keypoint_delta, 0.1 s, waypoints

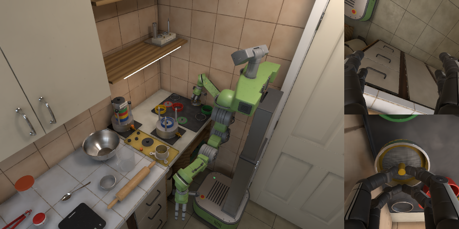R 214 1140 1607, -18 98 12, -58 0 -82, 8, tips 18 -12 146, 18 13 146, -18 6 143, -18 -5 143. L 52 1121 580, 0 100 0, -13 0 -99, 126, tips 18 74 147, 18 -74 147, -18 -74 147, -18 74 147. Base. Camera 1221, 0 63 77, 100 0 0

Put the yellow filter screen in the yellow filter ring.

R500491503494501493504501507t500517492i500477489m500484492r500516492 L500500500501500500500500500 B500500500
